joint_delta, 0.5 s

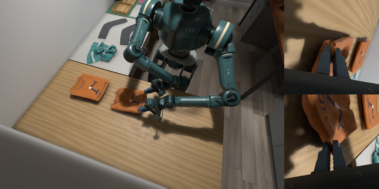R joints 86 -12 -122 94 -105 110 -89, 364 -42 846, 38 -69 -62, 14 -62 77, 7. L joints 61 35 -87 98 -122 29 88, 502 -7 843, 38 -68 -63, 15 -62 77, 7. Torso joints 388. Base. Camera 813 182 1673, -43 -25 -87, -51 86 1

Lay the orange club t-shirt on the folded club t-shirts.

R578508508551560474506498 L530502520530515553518498 B500500500
